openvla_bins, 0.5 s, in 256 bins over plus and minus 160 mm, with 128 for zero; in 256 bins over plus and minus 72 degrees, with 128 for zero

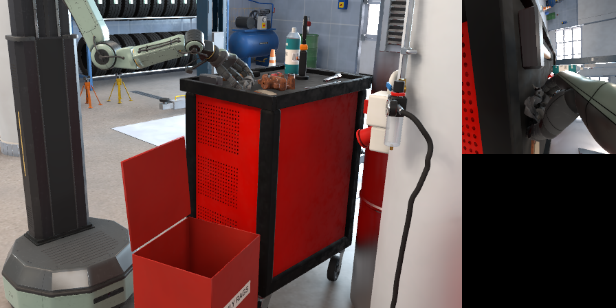R 43 -271 1989, 68 73 8, 27 -35 90, 77, tips 17 9 149, 26 105 150, 6 105 150, -16 103 145. Camera 1322, 2 -95 -31

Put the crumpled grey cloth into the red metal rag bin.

120 72 90 131 138 128 54 127 133 126 129 122 126 128 122 127 128 123 127
